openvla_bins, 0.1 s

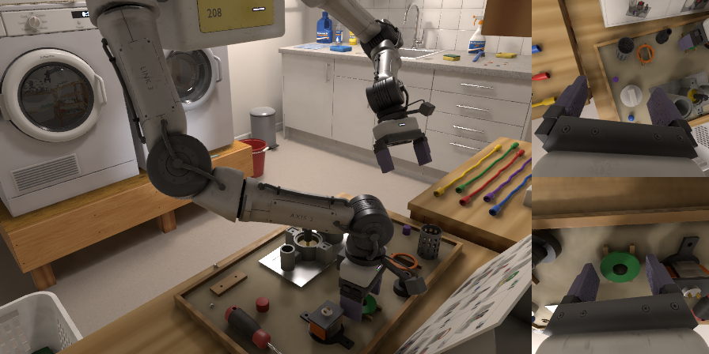R 182 232 736, 4 90 44, -60 37 -71, 74. L 331 -33 910, 24 96 -16, -94 18 -29, 94. Base. Camera 570, -4 -90 -43

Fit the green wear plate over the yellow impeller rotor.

128 128 128 128 128 128 146 128 128 128 128 128 128 255 128 128 128
